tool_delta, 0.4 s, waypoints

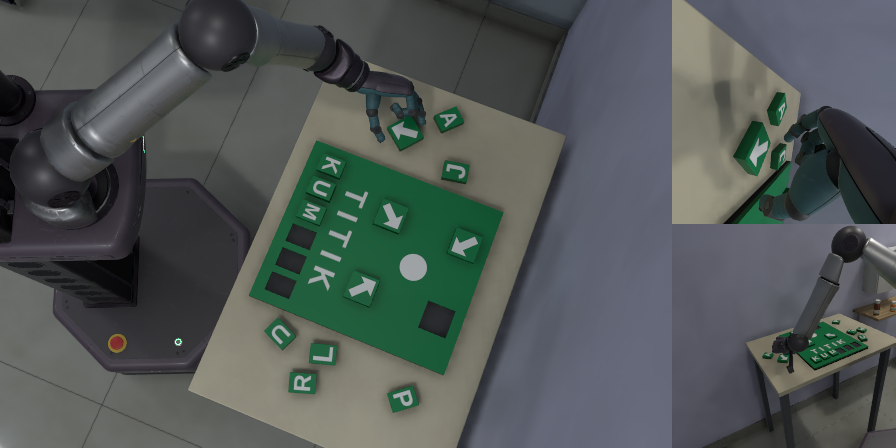R 120 1344 510, 29 67 -68, 92 1 40, 47, tips 15 5 124, 15 89 125, 6 43 74, -10 40 66, -21 39 59. Base. Camera 1395, 0 97 23, 100 0 0

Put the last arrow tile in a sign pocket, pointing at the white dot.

R514512509492501494501t499501500i500500500m500500500r500499499l500500500 B499500500
